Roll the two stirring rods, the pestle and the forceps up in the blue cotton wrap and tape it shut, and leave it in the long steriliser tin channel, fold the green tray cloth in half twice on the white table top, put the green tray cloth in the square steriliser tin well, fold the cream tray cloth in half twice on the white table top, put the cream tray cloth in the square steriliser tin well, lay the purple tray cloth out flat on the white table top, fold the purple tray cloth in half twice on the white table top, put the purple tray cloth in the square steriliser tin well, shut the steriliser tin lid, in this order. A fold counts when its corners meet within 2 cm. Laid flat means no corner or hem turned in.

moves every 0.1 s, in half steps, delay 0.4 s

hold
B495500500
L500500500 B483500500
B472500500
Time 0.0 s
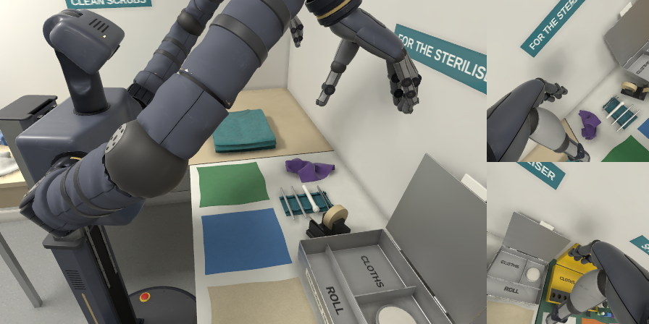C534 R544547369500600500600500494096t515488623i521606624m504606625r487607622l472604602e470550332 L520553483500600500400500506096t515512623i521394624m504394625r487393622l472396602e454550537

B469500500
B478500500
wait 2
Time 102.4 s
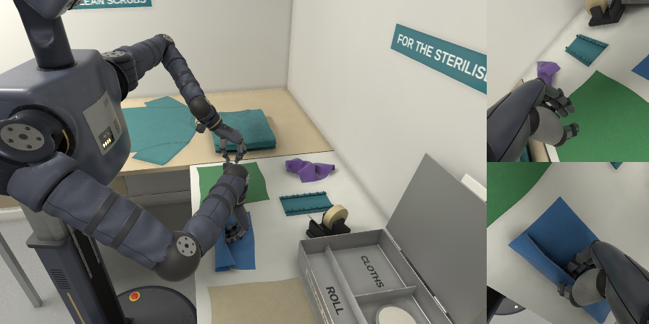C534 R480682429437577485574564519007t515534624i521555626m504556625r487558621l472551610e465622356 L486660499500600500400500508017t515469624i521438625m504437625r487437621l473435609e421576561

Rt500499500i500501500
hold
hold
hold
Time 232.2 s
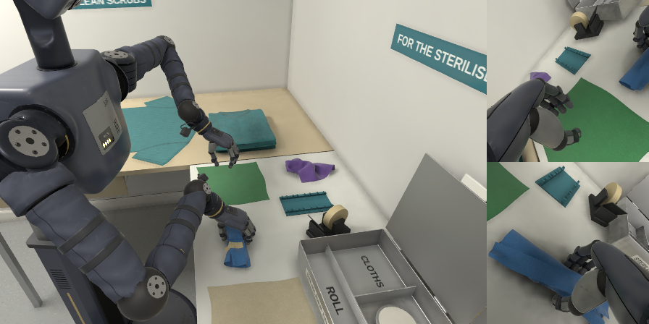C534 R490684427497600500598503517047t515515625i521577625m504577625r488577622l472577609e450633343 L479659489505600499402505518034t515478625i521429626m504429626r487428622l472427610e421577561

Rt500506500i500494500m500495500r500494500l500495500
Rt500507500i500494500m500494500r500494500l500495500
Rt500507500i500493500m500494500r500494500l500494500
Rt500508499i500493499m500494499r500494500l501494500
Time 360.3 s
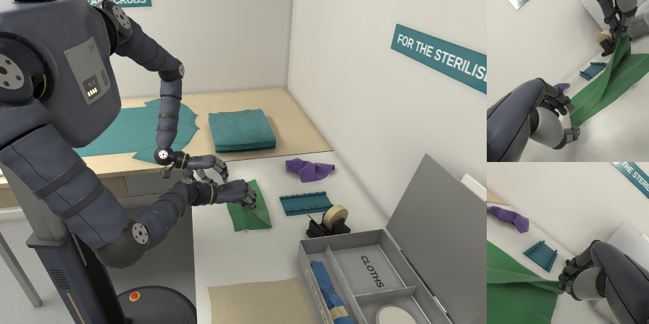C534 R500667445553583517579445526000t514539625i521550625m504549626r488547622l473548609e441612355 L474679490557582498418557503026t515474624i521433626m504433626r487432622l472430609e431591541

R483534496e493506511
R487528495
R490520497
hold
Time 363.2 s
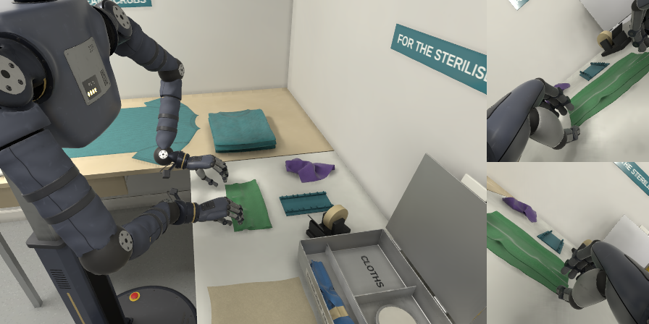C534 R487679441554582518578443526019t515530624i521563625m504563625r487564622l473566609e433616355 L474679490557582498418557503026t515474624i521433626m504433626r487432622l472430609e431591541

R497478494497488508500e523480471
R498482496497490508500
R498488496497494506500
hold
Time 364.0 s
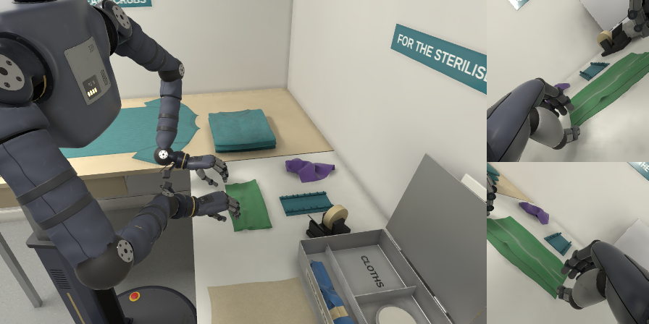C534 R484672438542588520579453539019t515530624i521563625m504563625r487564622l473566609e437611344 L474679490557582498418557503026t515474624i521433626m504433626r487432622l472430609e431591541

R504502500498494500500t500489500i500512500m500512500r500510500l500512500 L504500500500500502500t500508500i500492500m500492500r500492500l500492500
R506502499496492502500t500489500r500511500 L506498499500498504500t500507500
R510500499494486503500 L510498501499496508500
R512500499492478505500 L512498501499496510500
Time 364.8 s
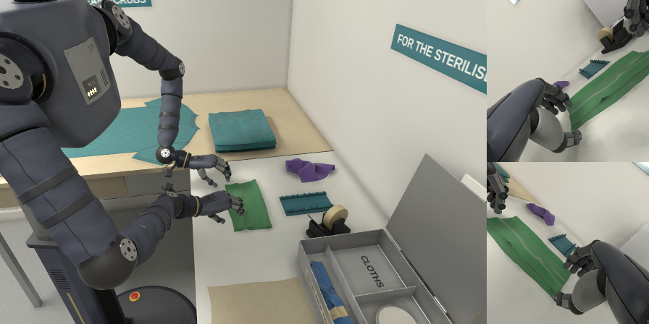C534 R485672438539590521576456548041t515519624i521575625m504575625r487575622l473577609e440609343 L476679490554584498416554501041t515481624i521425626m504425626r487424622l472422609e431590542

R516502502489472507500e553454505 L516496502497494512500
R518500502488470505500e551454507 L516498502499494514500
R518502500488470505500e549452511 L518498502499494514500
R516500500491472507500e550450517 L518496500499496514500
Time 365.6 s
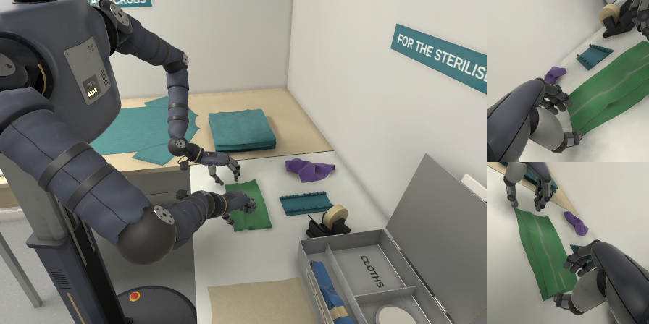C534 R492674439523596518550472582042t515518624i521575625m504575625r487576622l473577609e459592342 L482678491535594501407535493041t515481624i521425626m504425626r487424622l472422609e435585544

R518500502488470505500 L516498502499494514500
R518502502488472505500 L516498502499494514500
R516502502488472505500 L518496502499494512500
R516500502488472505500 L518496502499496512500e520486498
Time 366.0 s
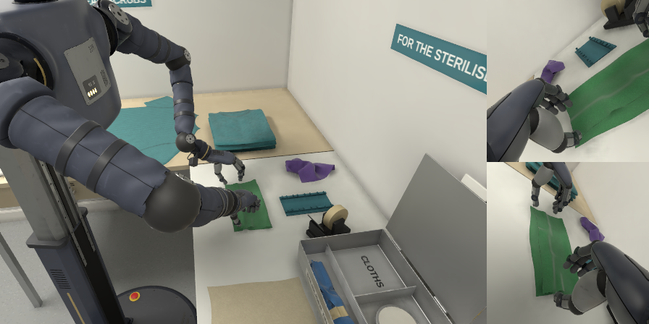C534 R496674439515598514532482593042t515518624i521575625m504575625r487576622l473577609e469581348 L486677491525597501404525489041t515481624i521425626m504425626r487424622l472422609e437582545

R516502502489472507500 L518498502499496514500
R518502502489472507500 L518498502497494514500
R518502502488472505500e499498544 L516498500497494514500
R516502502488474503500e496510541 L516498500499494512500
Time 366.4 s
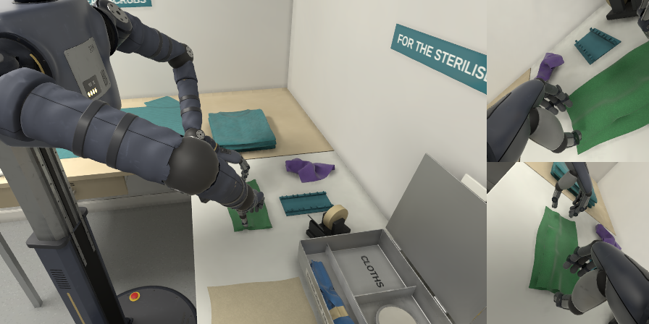C534 R499675439508599508511491599042t515518624i521575625m504575625r487576622l473577609e476572359 L490677492515599501402515484041t515481624i521425626m504425626r487424622l472422609e440580545

R510512501490478503500e490522535 L514506501499496510500
R508520501492484503500e485532532 L510516501499498508500
R504524502496490502500 L506522499500498504500
R502526500 L502526500
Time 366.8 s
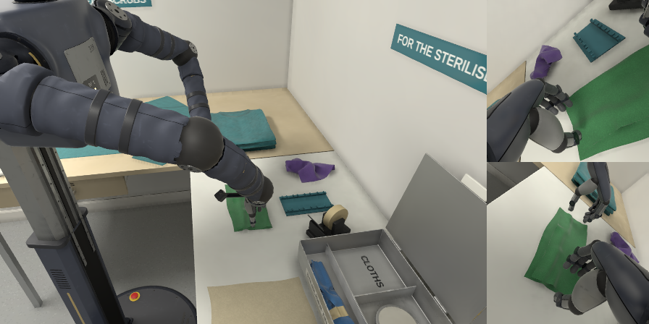C534 R503675439503600501490500599042t515518624i521575625m504575625r487576622l473577609e478568371 L493677492504600500402504480041t515481624i521425626m504425626r487424622l472422609e444577544

R500526500 L500524500
R498522498 L498520498
R498512498e492518499 L498512500
hold
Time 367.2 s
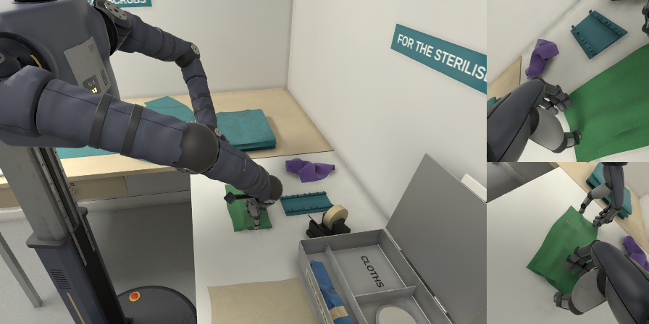C534 R505680439501600496479504598042t515518624i521575625m504575625r487576622l473577609e475574378 L495681492499600500402499478041t515481624i521425626m504425626r487424622l472422609e446578542

Lm500499500
hold
R500500500500502500500 L500502500
R496500496500506500500 L502502498500506500500
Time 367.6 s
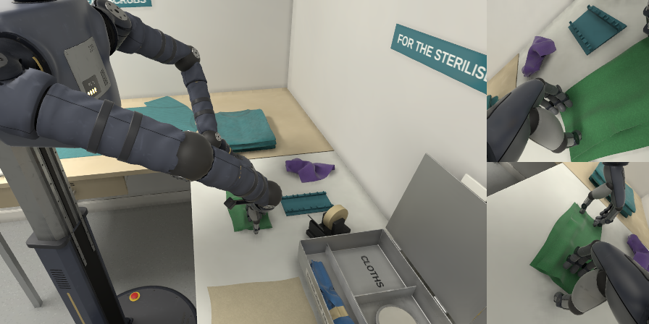C534 R504684439501600497479504598042t515518624i521575625m504575625r487576622l473577609e472580379 L495684492500600500403500478041t515481624i521425626m504425625r487424622l472422609e446581541

R487500493500510500500 L506502495500510500500i500499500
R479500490500516500500e512486463 L507502491500516500500
R472500487500520500500e514482460 L511502489500522500500
R470500485500522500500e513476467 L513502489500524502500
R466500485500524500500 L513502487500524502500
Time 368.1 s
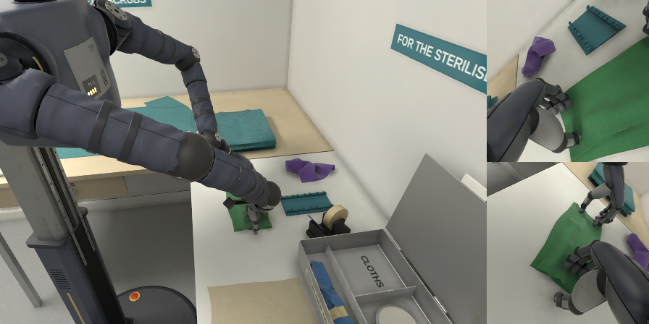C534 R504684439501600496481504598042t515518624i521575625m504575625r487576622l473577609e472579378 L495684492500600500402500480041t515482624i521425626m504425625r487424622l472422609e446581541

R467500487500526500500 L512502485498524500500
R467500489500524500500 L512502485498524500500m500498500
R467500489500524500500 L510502485500526500500
R467500491500524500500 L512502483500526500500m500498501
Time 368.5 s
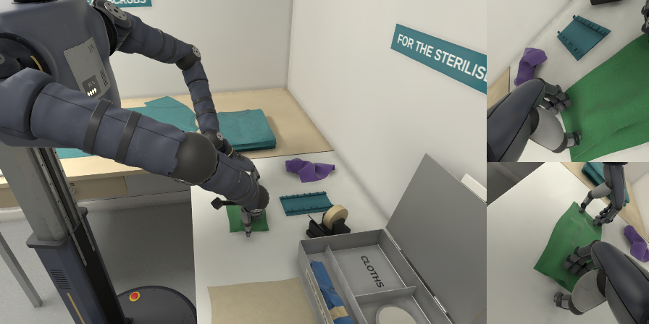C534 R498684436501600496495504600042t515518624i521575625m504575625r487576622l473577609e475575370 L497684490500600501400500494042t515482624i521425626m504425625r487424622l472422609e448580541

R469500491500524500500 L512502481500524500500i501499499e517492492
R469502493500524502500 L512502481498524500500e521492490
R469500493500524500500e499502490 L512502479498526502500e519492490
R467500495500524500500e496510482 L510502479500526502500
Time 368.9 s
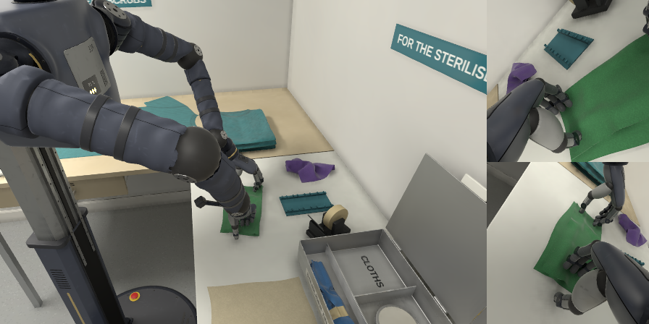C534 R491684434500600496514504599042t515518624i521575625m504575625r487576622l473577609e477571367 L500684487500600500401500513042t515482624i521425626m504424625r487424622l472422609e449578540

R468500497500524500500e494514481 L510502477500524500500i499501501
R470500497500522500500e490522479 L510502477500524500500
R470500499500522500500e487526475 L510502477500524500500
R472502499500524500500e483532474 L509502475500524500500
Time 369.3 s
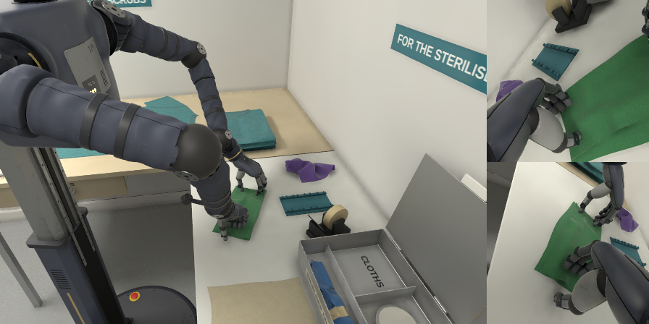C534 R484684432499600497533503594042t515518624i521575625m504575625r487576622l473577609e477569365 L502684482500600500405500531042t515482624i522424625m504425625r487424622l472422609e453577538

R472502501500524500500e479538474 L509502475500526502500
R472500503500524500500e475542472 L507502475500526502500
R472500503500524500500e471544475 L507502473500524500500
R474500505500524500500e469546477 L505502471500524500500
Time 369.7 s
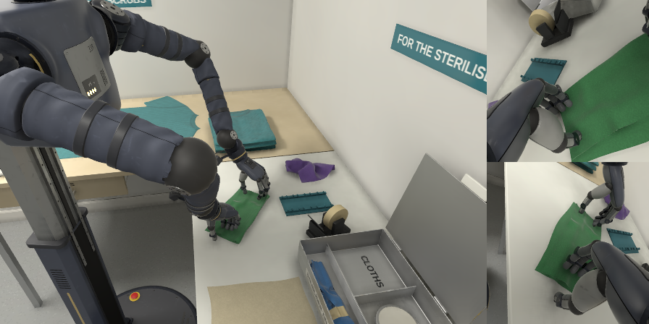C534 R477684432499600497549503587042t515518624i521575625m504575625r487576622l473577609e475574360 L504684477500600500412500548042t515482624i521425626m504425625r487424622l472422609e457576535

R474500505500524500500e466548479 L505502471500524500500i501499500m501498501
R474500505500524500500e462548482 L505502471500524502500
R477500506500524500500e458548486 L505502471500524502500
R479502506500524500500e457548492 L505502471500526500500m500498501
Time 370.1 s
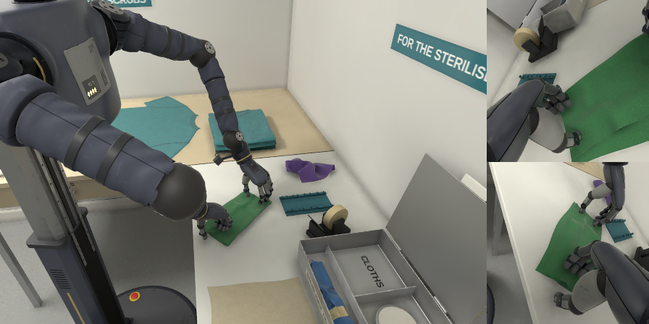C534 R471684432498600497565504576042t515518624i521575625m504575625r487576622l473577609e470583355 L506684472500600500423500564042t515482624i521425626m504425625r487424622l472422609e462574531

R479502508500524500500 L503502470500526500500
R479500510500524498500 L503502470500524502500
R479500510502524498500e465536508 L503502470500524502500i499500500
R481500510500524500500e456540505 L501502468500524500500
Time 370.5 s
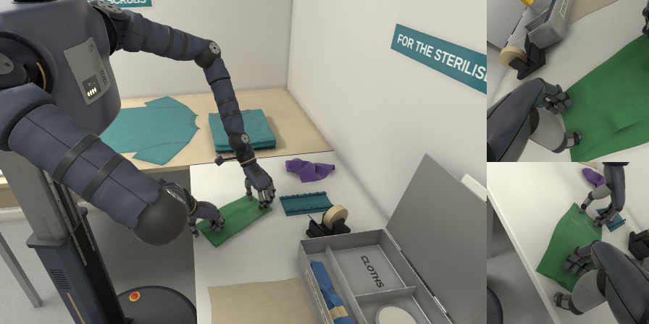C534 R465684434497600497578504563042t515518624i521575625m504575625r487576622l473577609e462593351 L507684466500600500436500577042t515482624i522425626m505425625r487424622l472422609e467573526

R483500508500524500500 L499502468500524500500m499498501
R483500510500524500500 L499502468500524502500
R485502512500524500500 L499502468500524502500
R487500511500522500500 L497502470500522500500m500497501
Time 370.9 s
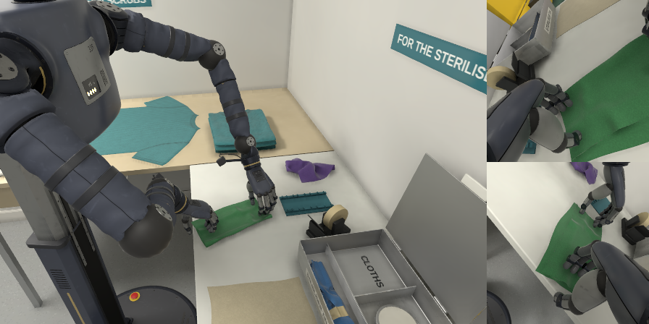C534 R460684436497600498588503547042t515518624i521575625m504575625r487576622l473577609e454601352 L508684459500600500452500588042t515482624i521424625m504425625r487424622l472422609e471572520

R489500509500516500500 L498502478500516500500
R492502505500512500500 L498502484500512500500
hold
hold
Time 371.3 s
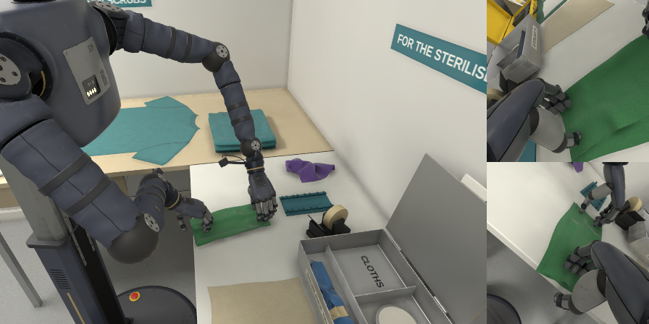C534 R457684438497600499595504530042t515518624i521575625m504575625r487576622l473577609e447608355 L508684452500600500469500595042t515482624i521425625m504425626r487424622l472422609e475572514

hold
L500490500m501498500
R500500500500500498500 L498478504500498500500
R496502498501498492500 L496466517496494498500m500500499
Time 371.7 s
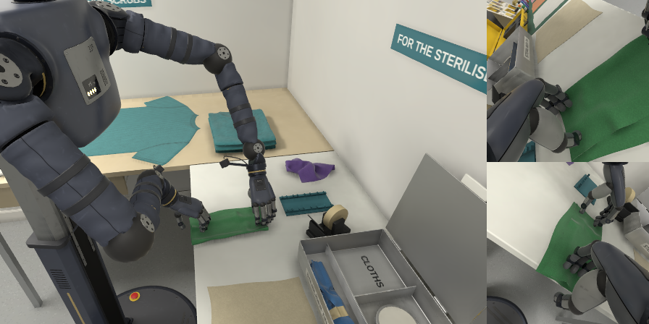C534 R455684439496600499598504521042t515518624i521575625m504575625r487576622l473577609e444610357 L507684449500600500478500598042t515482624i521425625m504424626r487424622l472422609e476573510

R490504497503498488500 L491462531492490499500m500502500
R488504497504498483500e492506499 L488462541490488497500
R488504497504498481500 L485468546490486497500
R492506497504498481500 L483478546490488497500
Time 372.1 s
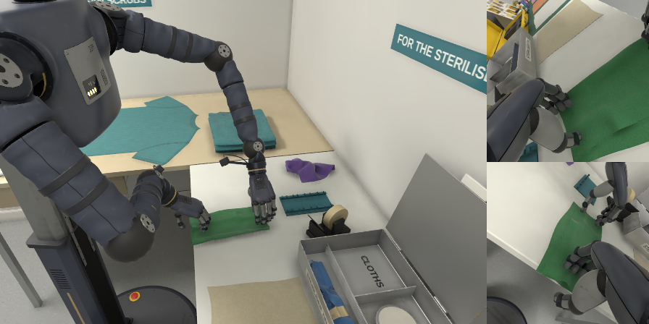C534 R455684439497600499598503521042t515518624i521575625m504575625r487576622l473577609e444610358 L507682449500600500478500597043t515482624i521425625m504423626r487424622l472422609e477570512

R494506497504498481500 L484484544490490497500
R494506497504498481500e474514497 L485486546490490497500
R494506497506498481500e463518494 L485486546489490495500
R492506497506500479500 L483488546489492495500
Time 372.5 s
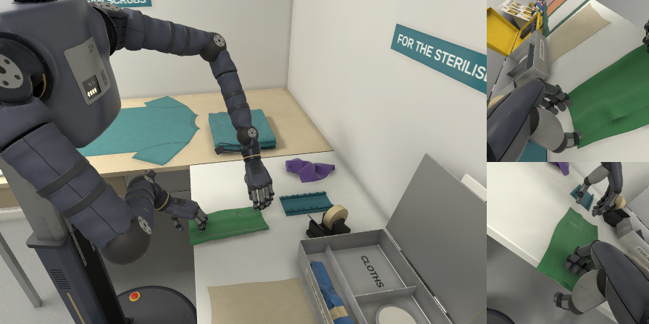C534 R453685439509600502597491522042t515518624i521575625m504575625r487576622l473577609e442612357 L505674457502600493469507595042t515482624i521425625m504424626r487424622l472422609e470567526

R492506497506500479500 L483490548490492497500
R494506499506498481500e472512501 L483492548490490497500
R496506498504498481500e464514498 L483496550489490495500
R496508496504498479500 L483498552489490495500
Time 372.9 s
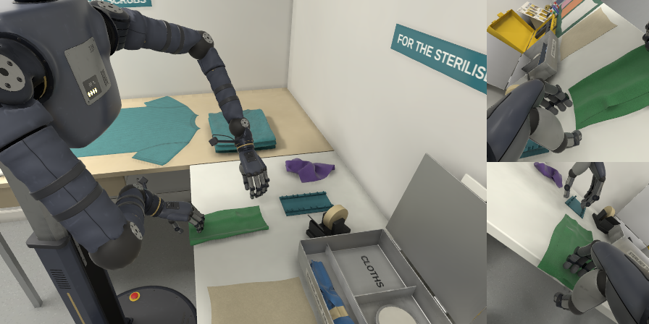C534 R453686438523597506594476523042t515518624i521575625m504575625r487576622l473577609e436615356 L502670467506599485462516591042t515482624i521425625m504424626r487424622l472422609e458569539

R496506496506500479500 L483496552491490495500
R496506498506500481500 L483496550491492495500
R496506498504498483500e477510506 L483498548491492495500
R498504498505498485500 L486500538494492497500
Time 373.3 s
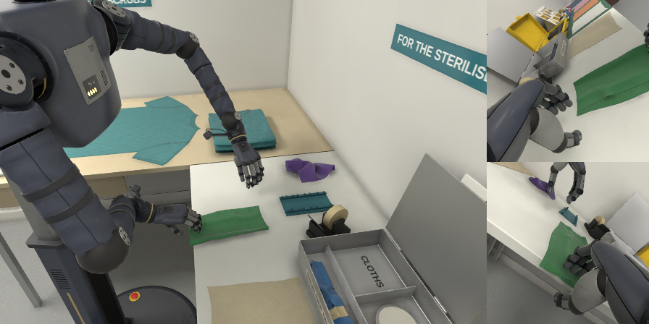C534 R452687438537592509589462523042t515518624i521575625m504575625r487576622l473577609e429617357 L498668477510597478457524587042t515482624i521425625m504425626r487424622l472422609e444571547

R498504496503500490500e480508500 L491500525496494496500
L497500512
hold
hold
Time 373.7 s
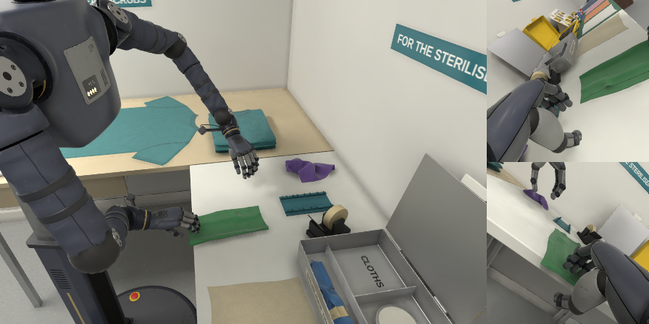C534 R451688438550585513583448522042t515518624i521575625m504575625r487576622l473577609e425619358 L494667489516595473452532582042t515482624i521425625m504425626r487424622l472422609e433572552

hold
R504492500
R510484501
R518490500
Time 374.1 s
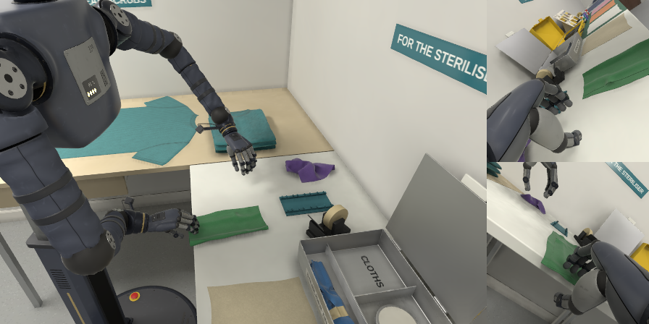C534 R451688437554583514580444521042t515518624i521575625m504575625r487576622l473577609e422620358 L493667492518594471450534580042t515482624i521425625m504425626r487424622l472422609e430572553

R522500500
R518510498
R510514499
R504510500
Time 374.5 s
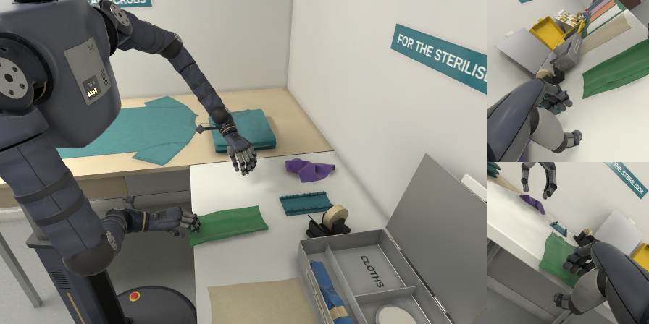C534 R452687437554583514580444521042t515518624i521575625m504575625r487576622l473577609e423620357 L493667492518594471450534580042t515482624i521425625m504425626r487424622l472422609e430572553

hold
hold
hold
hold
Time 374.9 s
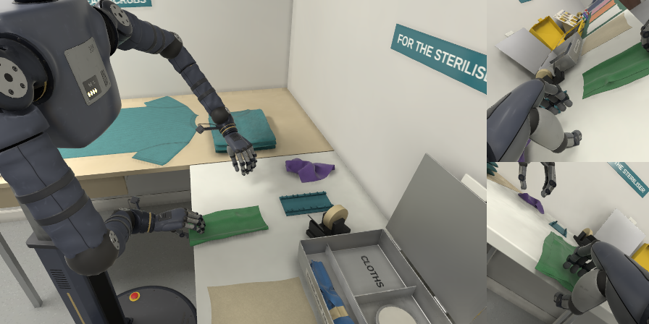C534 R456688437554583514580444521042t515518624i521575625m504575625r487576622l473577609e424620358 L494668492518594471450534580042t515482624i521425625m504425626r487424622l472422609e430572553

R494500499
R488500497m500500501
R485500495
R485500495
R485500495m500499500
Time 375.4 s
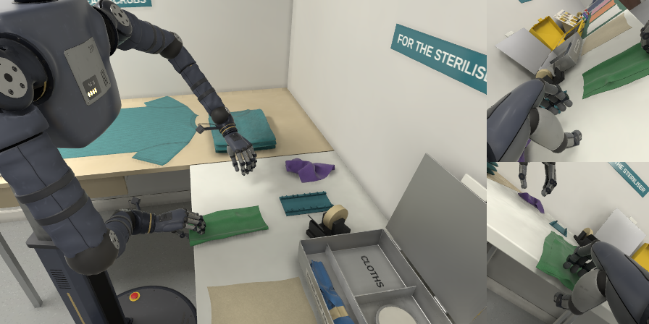C534 R456688437554583514580444521042t515518624i521575625m504576625r487576622l473577609e424620358 L494667492518594471450534580042t515482624i521425625m504425626r487424622l472422609e430572553

R488502497m500498499
R492502499
hold
hold
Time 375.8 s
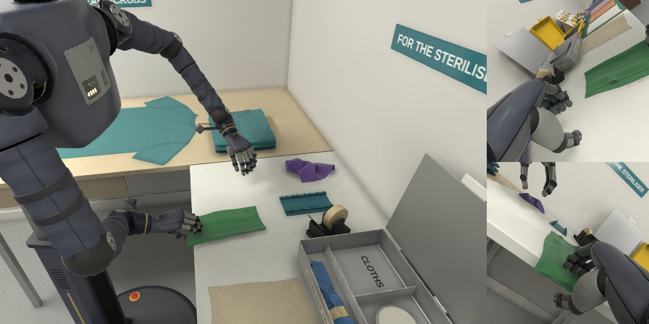C534 R453688436554583514580444521043t515518624i521575625m504576626r487576622l473577609e423620357 L493667492518594471450534580042t515482624i521425625m504425626r487424622l472422609e430572553

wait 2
R502500500500500498500
R502502500502498496500
R502502500501498494500
R504502500501500494500
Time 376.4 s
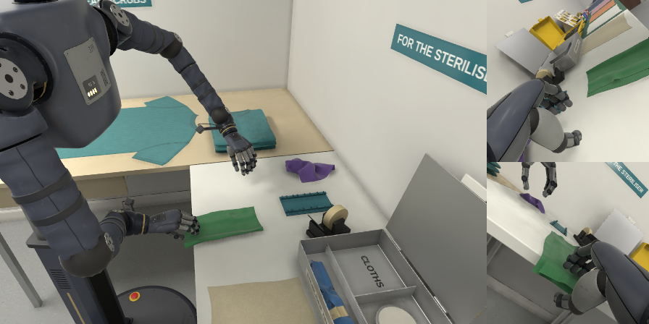C534 R451689436554583514580444521042t515518624i521575625m504576625r487576622l473577609e422620357 L494667492518594471450534580042t515482624i521425625m504425626r487424622l472422609e430572553

R504502500502500496500
R504502500502498496500
R504502500501498494500
R504502500501500494500
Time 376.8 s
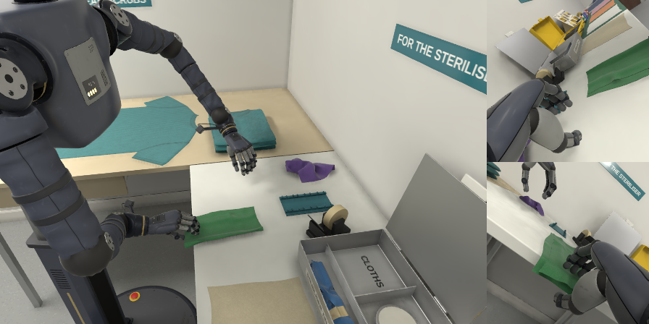C534 R452689436557581515578441522042t515518624i521575625m504575625r487576622l473577609e422620358 L493667492518594471450534580042t515482624i521425625m504425626r487424622l472422609e430572553

R502502502502500496500
R502502500502500496500
Rm501500500
R500500500
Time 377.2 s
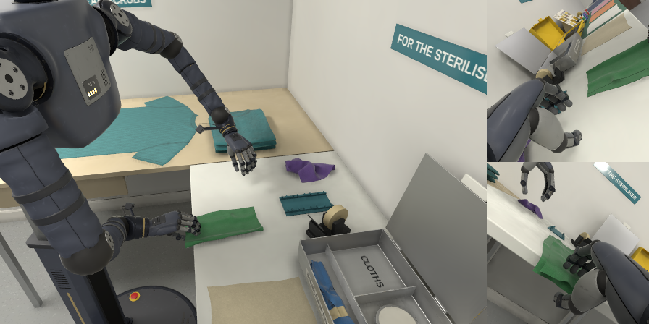C534 R453689436560578517575438522042t515518624i521575625m504575625r487576622l473577609e421621359 L493667492518594471450534580042t515482624i521425625m504425626r487424622l472422609e430572553

hold
hold
Rm499500500
L492500501
L482502502498502500500
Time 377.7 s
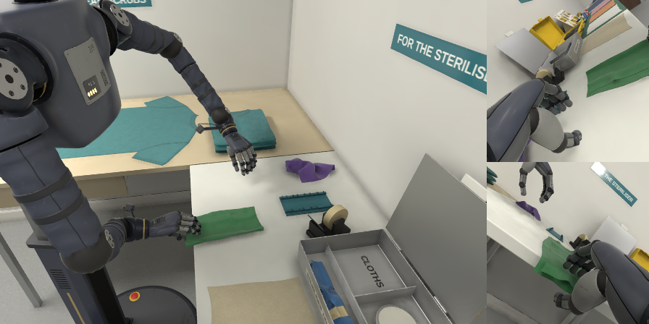C534 R453689436562577517574436521042t515518624i521575625m505575625r487576622l473577609e421621360 L493667492518594471450534580042t515482624i521425625m504425626r487424622l472422609e430572553

Rm500501500 L466504502500504500500
L450504503500506500500
L438504504500506500500
L428506505500506500500
L424508504500508500500
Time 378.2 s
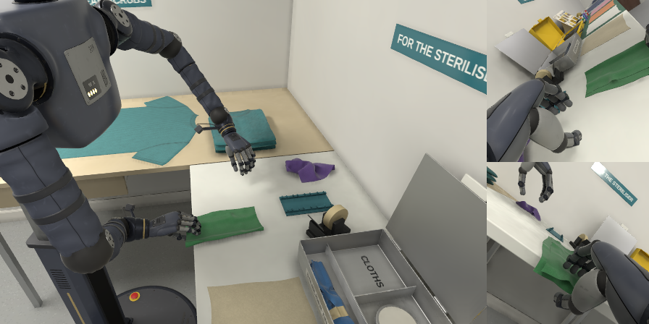C534 R453689436562577517574436521042t515518624i521575625m504575625r487576622l473577609e421621360 L492668492518594471451534580042t515482624i521425625m504425626r487424622l472422609e429572554

L424508504500508500500
L428508503500508500500
L436508505500506502500
L450506503498504502500
